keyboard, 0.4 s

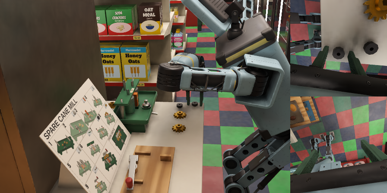R 272 442 1766, 0 100 0, 18 0 98, 110. L 194 725 1396, 1 100 0, -95 0 30, 50. Base. Camera 741, -3 44 90, 100 7 0

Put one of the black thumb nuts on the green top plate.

L> r1 x44
